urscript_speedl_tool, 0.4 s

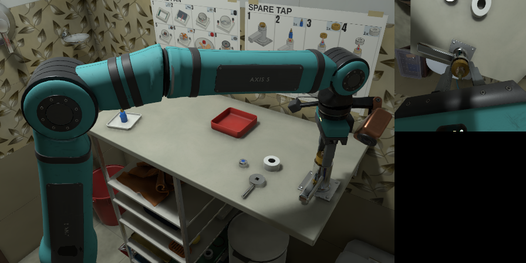R 277 525 631, 0 100 0, 9 0 100, 39. Camera 629, -4 56 83, 100 7 0

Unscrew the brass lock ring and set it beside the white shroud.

speedl(in_tool([-0.002, 0.000, -0.001, 0.01, 0.02, -2.09]), a=5)
rq_move(188)
